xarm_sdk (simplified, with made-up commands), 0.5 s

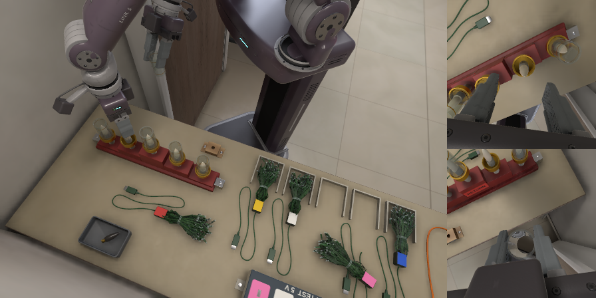R 386 0 198, 46 27 -85, 50 -87 -1, 33. L 520 147 172, 3 0 -100, 15 -99 0, 60. Base. Camera 469 562 707, -25 -41 -88, -91 41 6
right.set_servo_cartesian([385.6, -0.3, 198.4, -179.4, -32.0, 29.5])
right.set_gripper_position(298)
left.set_servo_cartesian([519.8, 146.7, 172.4, 179.8, -1.6, 8.4])
left.set_gripper_position(541)
base.move(0.0, 0.0, 0.0)

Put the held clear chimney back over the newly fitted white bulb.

right.set_servo_cartesian([420.5, 35.7, 201.1, -179.9, -33.9, 31.3])
right.set_gripper_position(264)
left.set_servo_cartesian([443.5, 205.0, 215.8, 172.8, -17.1, 26.5])
base.move(-0.2, 0.0, 0.0)
